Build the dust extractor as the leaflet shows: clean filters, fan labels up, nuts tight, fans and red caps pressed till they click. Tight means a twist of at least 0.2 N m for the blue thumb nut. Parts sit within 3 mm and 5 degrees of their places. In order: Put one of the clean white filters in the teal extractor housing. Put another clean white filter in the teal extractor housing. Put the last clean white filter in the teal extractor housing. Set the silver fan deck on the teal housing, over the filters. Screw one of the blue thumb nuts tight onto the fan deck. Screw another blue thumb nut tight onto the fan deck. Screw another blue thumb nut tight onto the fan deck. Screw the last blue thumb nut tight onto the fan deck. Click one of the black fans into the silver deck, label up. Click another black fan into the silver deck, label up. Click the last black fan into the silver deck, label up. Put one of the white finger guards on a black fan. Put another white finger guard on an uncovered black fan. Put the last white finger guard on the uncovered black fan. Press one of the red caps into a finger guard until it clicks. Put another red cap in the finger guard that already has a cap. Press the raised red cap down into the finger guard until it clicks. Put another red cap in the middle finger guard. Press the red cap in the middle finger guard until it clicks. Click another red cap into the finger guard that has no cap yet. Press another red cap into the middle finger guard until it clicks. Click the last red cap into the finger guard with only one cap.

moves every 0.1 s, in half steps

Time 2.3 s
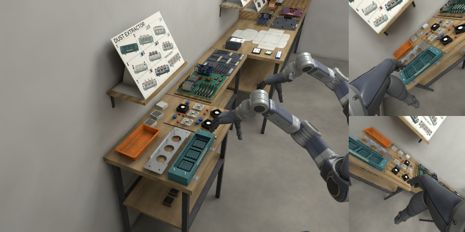C537 R613699553500600500417500555096t515488623i521606624m504606625r487607622l472604602e697685569 L553704491500600500583500445096t515512623i521394624m504394625r487393622l472396602e632699481

R500498497 L500498497
L499498496
L495496491501498502500
L487490484504494505500e485510497
L478482476508490507500e476516496
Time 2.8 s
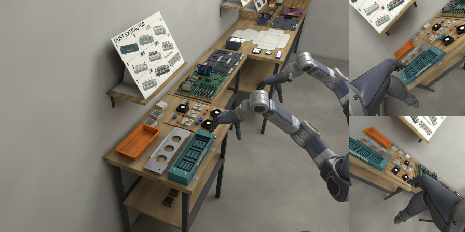C537 R613699553500600500417500555096t515488623i521606624m504606625r487607622l472604602e697685569 L551702489498600501584502447096t515512623i521394624m504394625r487393622l472396602e630700481

L470476470510486510500e467514494
L464470462511484514500e462518492
L459464453514482517500e454522488
L459458446514480520500e441526481
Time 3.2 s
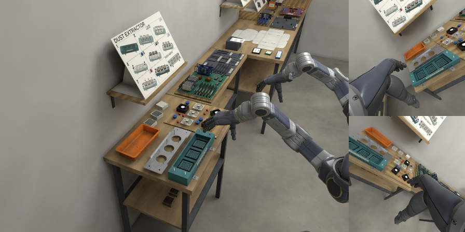C537 R613699553500600500417500555096t515488623i521606624m504606625r487607622l472604602e697685569 L543696482488599509589515458096t515512623i521394624m504394625r487393622l472396602e622704479

L458452441513480523500e437530476
L461448436516480526500e430536467
L466444432515480529500e426536459
L472442433514482530500e427538454
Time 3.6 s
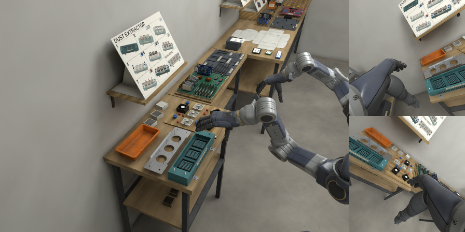C537 R613699553500600500417500555096t515488623i521606624m504606625r487607622l472604602e697685569 L534686471470594515590533472096t515512623i521394624m504394625r487393622l472396602e607711472

L481444438512486531500e426540444
L492448442509488534500e432542434
L500454449506492533500e434544425
L507462458502498532500e437544415
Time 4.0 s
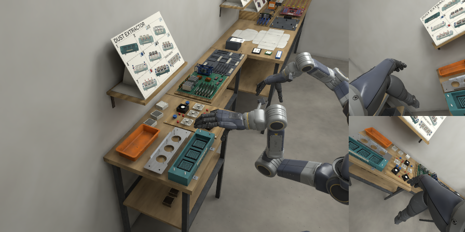C537 R613699553500600500417500555096t515488623i521606624m504606625r487607622l472604602e697685569 L530672457443581518579559486096t515512623i521394624m504394625r487393622l472396602e591720458

L516476469500502528500e443544407
L522490480496506524500e452542402
L524500491494510521500e462536399
L520506499490514516500e468528400
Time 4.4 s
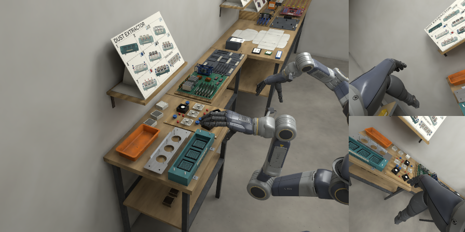C537 R613699553500600500417500555096t515488623i521606624m504606625r487607622l472604602e697685569 L533669453429569518566573481096t515512623i521394624m504394625r487393622l472396602e580728437

L512510508489516512500e471516400
L504516512487516506500e474506400
L499526511486516501500e481500400
L496538511485516497500e488498399
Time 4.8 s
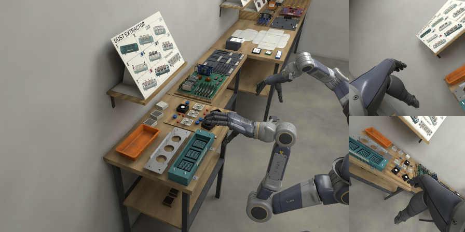C537 R613699553500600500417500555096t515488623i521606624m504606625r487607622l472604602e697685569 L535672455427566519559574468096t515512623i521394624m504394625r487393622l472396602e575730414

L497552505484514490500e495498401
L497562500486514486500e504496407
L501568494488512482500e512498410
L501576489490510478500e519496415
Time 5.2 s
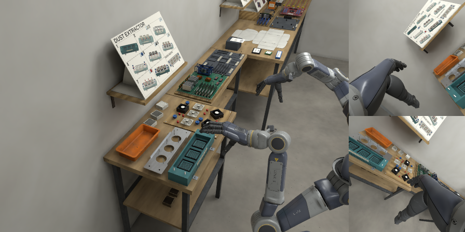C537 R613699553500600500417500555096t515488623i521606624m504606625r487607622l472604602e697685569 L534687456437576517561562452096t515512623i521394624m504394625r487393622l472396602e575730393

L505578483491508473500e521496421
L509578480493504472500e523496430
L511572478496502473500e525494436
L512568477497502474500e528496442
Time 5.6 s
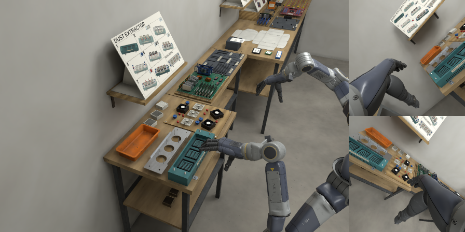C537 R613699553500600500417500555096t515488623i521606624m504606625r487607622l472604602e697685569 L536705452454588515571546446096t515512623i521394624m504394625r487393622l472396602e581729377

L515562475497502474500e527496450
L518554478498500476500e524498457
L515546480499498480500e521496465
L515538483501498482500e519496472
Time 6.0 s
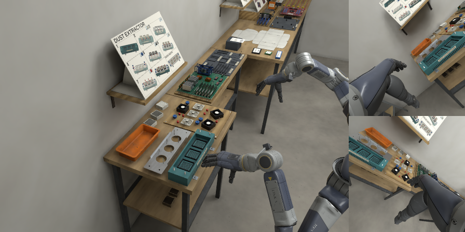C537 R613699553500600500417500555096t515488623i521606624m504606625r487607622l472604602e697685569 L540718447470594514578532446096t515512623i521394624m504394625r487393622l472396602e586729367

L513530487500498484500e515498477
L510520490500500490500e511498486
L508512494501500494500e507500492
hold
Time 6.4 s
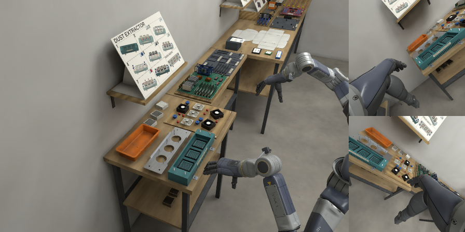C537 R613699553500600500417500555096t515488623i521606624m504606625r487607622l472604602e697685569 L542723445479597514580526447096t515512623i521394624m504394625r487393622l472396602e589728363

hold
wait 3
L503498497
hold
hold
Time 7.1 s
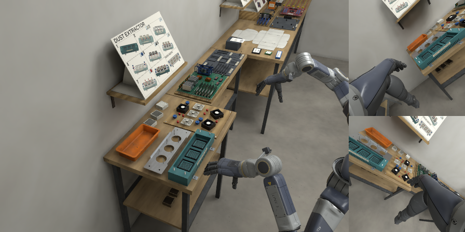C537 R613699553500600500417500555096t515488623i521606624m504606625r487607622l472604602e697685569 L542723445479597514581526447096t515512623i521394624m504394625r487393622l472396602e589728363

L502498499
L497502490499500498500
L484512467493498495500
L467526434488496492500e524512486
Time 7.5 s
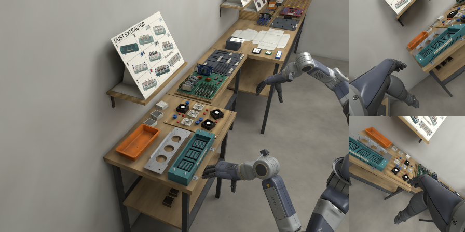C537 R613699553500600500417500555096t515488623i521606624m504606625r487607622l472604602e697685569 L540725440481598510582522447096t515512623i521394624m504394625r487393622l472396602e591728362

L457540399484496487500e539522481
L459552373485498481500e549524478
L469556366489500480500e554524477
L482552373493502482500e550522483
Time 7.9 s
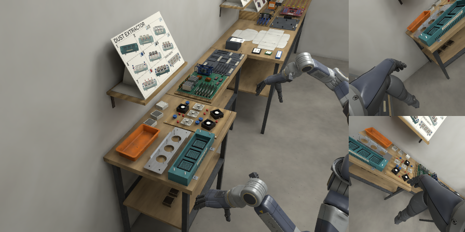C537 R612699553500600500417500555096t515488623i521606624m504606625r487607622l472604602e697685569 L532737412495600501584505446096t515512623i521394624m504394625r487393622l472396602e601734358

L495544396494502487500e541518487
L500530430498502491500
L504512466
L502502490
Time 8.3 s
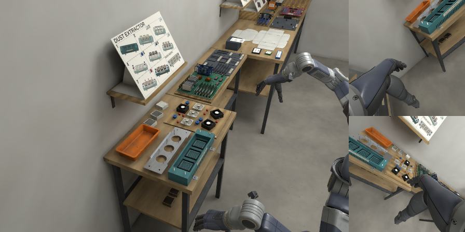C537 R612699553500600500417500555096t515488623i521606624m504606625r487607622l472604602e697685569 L532742400500600501583500445096t515512623i521394624m504394625r487393622l472396602e608736356

hold
hold
hold
R516498500500494500500
R530500502500488500500
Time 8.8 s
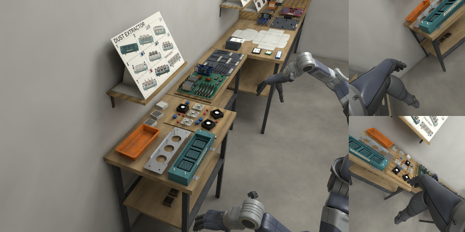C537 R614699553500600500415500553096t515488623i521606624m504606625r487607622l472604602e698686569 L532743400500600500584500445096t515512623i521394624m504394625r487393622l472396602e608736356

R542522504500478500500
R545546505500470500500
R545560505500468500500
R544564503500466500500e560576479
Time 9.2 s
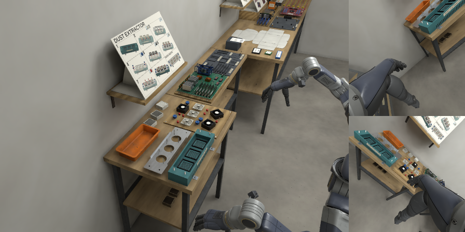C537 R624709554500600500405500532096t515488623i521606624m504606625r487607622l472604602e709699568 L532742400500600500584500445096t515512623i521394624m504394625r487393622l472396602e608736356

R542566504500464500500e560576472
R542566504500464500500e550576467
R541566503500464500500e547572462
R538568503500464500500e541566459
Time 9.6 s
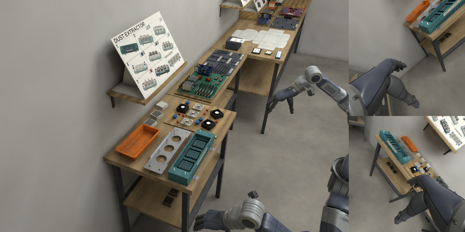C537 R632724555500600500400500505096t515488623i521606624m504606625r487607622l472604602e721715560 L532742400500600500584500445096t515512623i521394624m504394625r487393622l472396602e608736356

R539568504500466500500e537560457
R539566504500466500500e533554455
R539566504500464500500e526548456
R539568504500464500500e523542458
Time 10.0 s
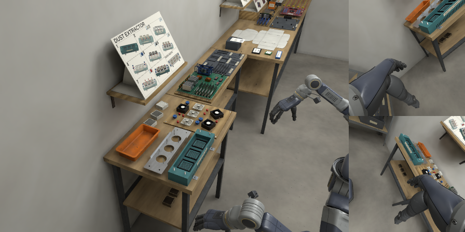C537 R641740556500600500402500478096t515488623i521606624m504606625r487607622l472604602e728728550 L532742400500600500584500445096t515512623i521394624m504394625r487393622l472396602e608736356

R539566504502466499500
R537562504502468499500
R528550503500474500500
R520536502500482500500
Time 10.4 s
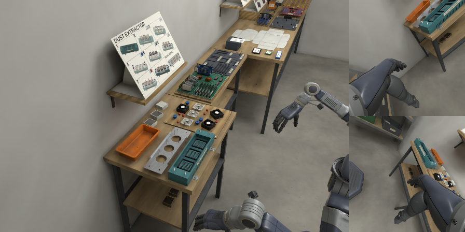C537 R647752557500600500409500458096t515488623i521606624m504606625r487607622l472604602e732735543 L532742400500600500584500445096t515512623i521394624m504394625r487393622l472396602e608736356

R511520501500490500500
R504506499
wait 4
R503498500
hold
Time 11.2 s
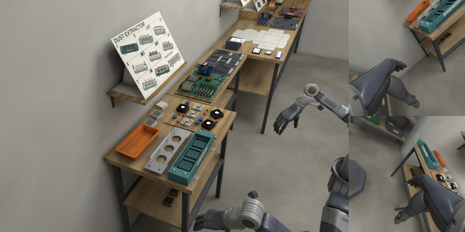C537 R648754557500600500411500455096t515488623i521606624m504606625r487607622l472604602e732736541 L532742400500600500584500445096t515512623i521394624m504394625r487393622l472396602e608736356

hold
hold
R502494499 L502494499
R502480499e503478503 L502482499e500482500
R502464499e503460500 L502464499e501466502
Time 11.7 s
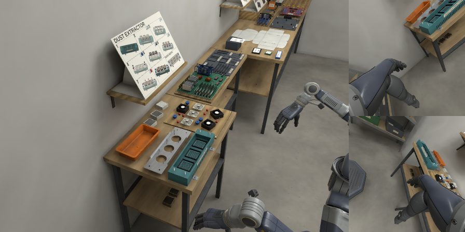C537 R648751557500600500410500455096t515488623i521606624m504606625r487607622l472604602e732734542 L532739400500600500584500445096t515512623i521394624m504394625r487393622l472396602e608735355

R503454500e500454500 L502454499e498456501
R502452499e500456503 L503452500e497456500
R502458499e498458501 L503456500e497458500
R502470499e500466497 L502468499e504466502
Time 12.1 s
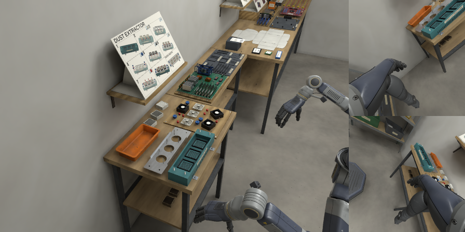C537 R648741557500600500411500455096t515488623i521606624m504606625r487607622l472604602e732724542 L532730400500600500584500445096t515512623i521394624m504394625r487393622l472396602e607725355

R502486499 L502486499
hold
hold
hold
hold
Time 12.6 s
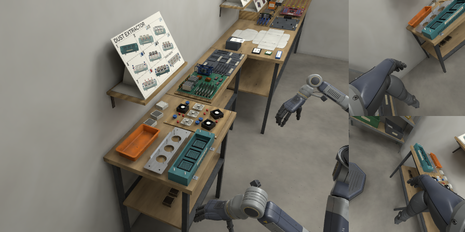C537 R648740557500600500410500455096t515488623i521606624m504606625r487607622l472604602e732722542 L532729400500600500584500445096t515512623i521394624m504394625r487393622l472396602e608723356

hold
B504500501
B512500502
B520501504
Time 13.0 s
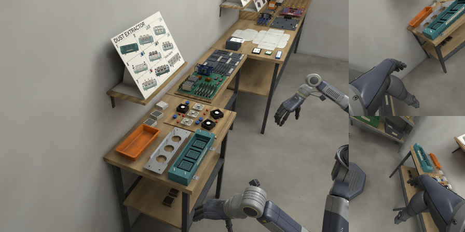C537 R647740557499600500411499455096t515488623i521606624m504606625r487607622l472604602e730722543 L531728400500600500584500445096t515512623i521394624m504394625r487393622l472396602e606723357

B528501505
B536501506
B543501507
B548502509
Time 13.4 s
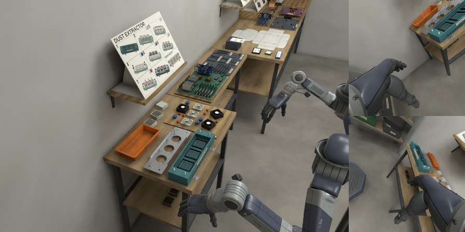C537 R628740566500600500412500453096t515488623i521606624m504606625r487607622l472604602e715722552 L516729406500600500585500447096t515512623i521394624m504394625r487393622l472396602e595723363

B552502509
R500500500 B556502510
B559502511
B560502511
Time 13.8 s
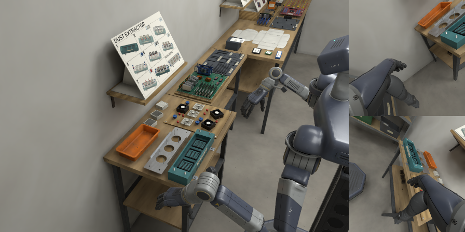C537 R606740576500600500413500451096t515488623i521606624m504606625r487607622l472604602e691722566 L498729413500600500586500450096t515512623i521394624m504394625r487393622l472396602e576723373

B561502510
B560502510
B558502510
B555502510
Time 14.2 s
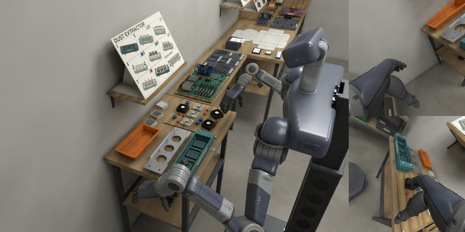C537 R579740588500600500415500448096t515488623i521606624m504606625r487607622l472604602e664722579 L476729421500600500588500452096t515512623i521394624m504394625r487393622l472396602e556723383

B551502509
B546502508
B540502507
B533501506
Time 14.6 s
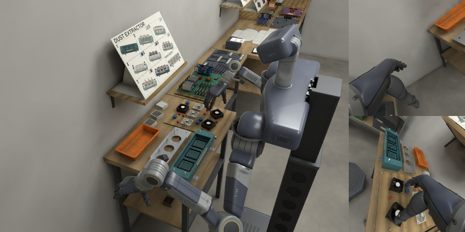C537 R555740596500600500416500446096t515488623i521606624m504606625r487607622l472604602e643722589 L457729427500600500589500455096t515512623i521394624m504394625r487393622l472396602e539723391

B525501505
B517500504
B509500502
hold
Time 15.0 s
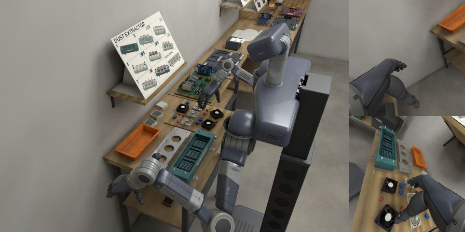C537 R548740598500600500417500445096t515488623i521606624m504606625r487607622l472604602e634722593 L452729428500600500590500456096t515512623i521394624m504394625r487393622l472396602e533723394

hold
hold
hold
hold
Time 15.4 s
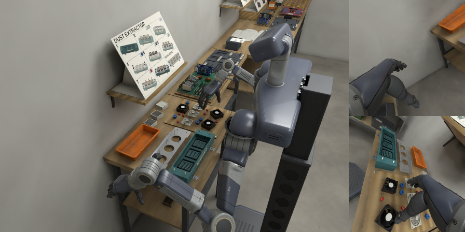C537 R549740598500600500417500445096t515488623i521606624m504606625r487607622l472604602e634722593 L452729428500600500590500456096t515512623i521394624m504394625r487393622l472396602e533723394

E496508
E487531
E477557
E471571
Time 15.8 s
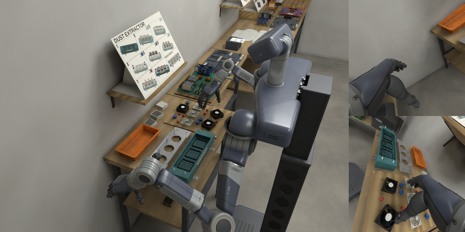C537 R549740598500600500417500445096t515488623i521606624m504606625r487607622l472604602e634722593 L452729428500600500590500456096t515512623i521394624m504394625r487393622l472396602e533723394

E475561
hold
hold
hold
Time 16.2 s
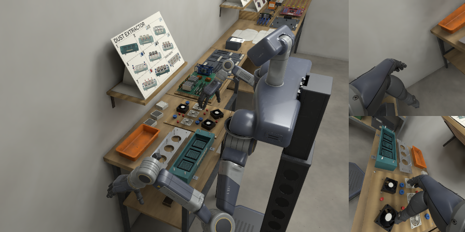C537 R549740598500600500417500445096t515488623i521606624m504606625r487607622l472604602e634722593 L452729428500600500590500456096t515512623i521394624m504394625r487393622l472396602e533723394

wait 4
Rm500499500
Ri498500500m500488501r500494501l500499500
Ri496500500m500457488r500467498l502482507
Ri495500500m502442464r502438474l505451500
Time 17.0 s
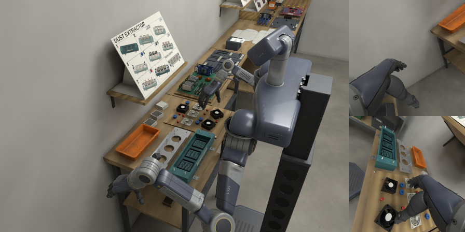C537 R549740598500600500417500445094t515488623i519606624m504589625r487596623l472600604e634722593 L452729428500600500590500456096t515512623i521394624m504394625r487393622l472396602e533723394

Rm502456455r502445453l507438474
Ri498500500m502480465r503469452l505456455
Rl503484459
Rm500498493r500499491
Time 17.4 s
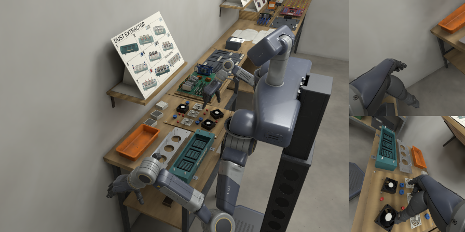C537 R549740598500600500417500445072t515488623i516605624m506544580r490540575l478538572e634722593 L452729428500600500590500456096t515512623i521394624m504394625r487393622l472396602e533723394

Rm500500496
R497498500t500507501i500493501r500501496l500500497
R483494501t500512501i500489501
R464494504501498502500t500508501i500492501
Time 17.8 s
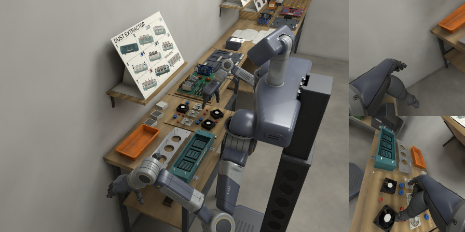C537 R547740598500600500417500445062t515494624i516598625m506544575r490540567l478539560e633721595 L452729428500600500590500456096t515512623i521394624m504394625r487393622l472396602e533723394

R444502507507496505500t500506500i500495500
R427510509510492510500t500504501i500494501m500500499r500500499
R414514509516488516500t500513501i500486501m500500497r500500497l501501499e447496523
R407518510520486517500t500501500i499500500m500500499r500500499l501500500e447496521
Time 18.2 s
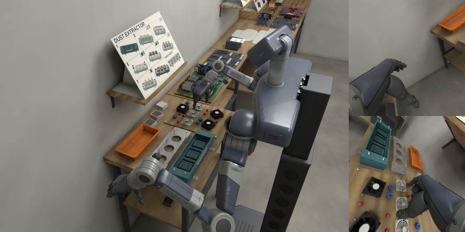C537 R531741601493600507420499440049t515503625i516589626m506544574r490540566l478539559e622720600 L452729428500600500590500456096t515512623i521394624m504394625r487393622l472396602e533723394

R407522510521486519500m500500501e442500514
R407524510521486519500r500500501l500500501e441502510
R407528510521486519500e441502507
R408532511521484519500
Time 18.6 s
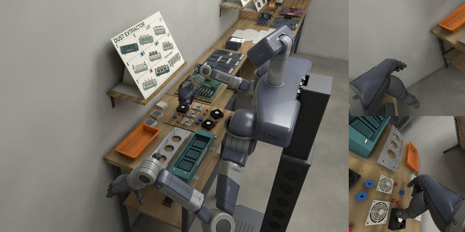C537 R509747603479596520427498431052t515501625i515593625m506544575r490540566l479539559e609720603 L452729428500600500590500456096t515512623i521394624m504394625r487393622l472396602e533723394

R411536511521484519500
R409534513518488516500
R406528512514492514500
R408520514509494511500e425484500
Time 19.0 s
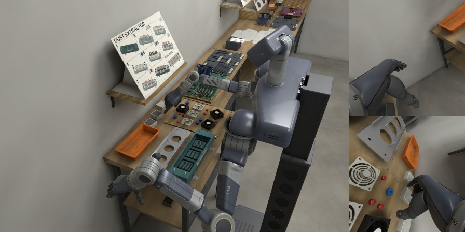C537 R488754606466590529434500424052t515501624i515593625m506544575r490540566l478539559e595720603 L452729428500600500590500456096t515512623i521394624m504394625r487393622l472396602e533723394

R415514513e422474500
R429510512
R450508508
R470506504
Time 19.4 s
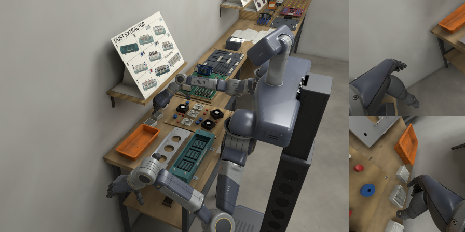C537 R472757609464589530435500424052t515501624i515593625m506544575r490540566l478539559e580715602 L452729428500600500590500456096t515512623i521394624m504394625r487393622l472396602e533723394

R490502503
hold
R503498500
hold
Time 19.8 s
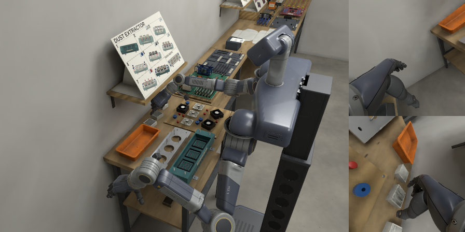C537 R470757609464588530435500424052t515501624i515593625m506544575r490540566l478539559e578715601 L452729428500600500590500456096t515512623i521394624m504394625r487393622l472396602e533723394

R502500499t500505500i501495500
R502502499
R503508497i500495500
R503514497t500504500i500495500
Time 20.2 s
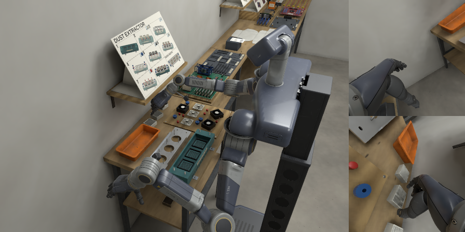C537 R470759609464588530435500424045t515505624i515588625m506544575r490540566l478539559e578715601 L452729428500600500590500456096t515512623i521394624m504394625r487393622l472396602e533723394

R503518500t500504500i500495500
R501520502t500504500i500495500
R502518499t500504500i500495500
R502512499t500504500i500495500
